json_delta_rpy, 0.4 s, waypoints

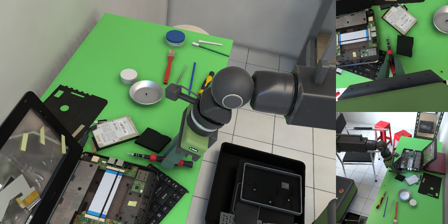R 822 122 18, 37 4 -93, 10 -99 0, 18. Camera 737 584 674, 14 -67 -73, -96 -27 6

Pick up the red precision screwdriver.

{"arm": {"position": {"x": 0.2, "y": -0.9, "z": 28.7}, "grip": 0.15}}
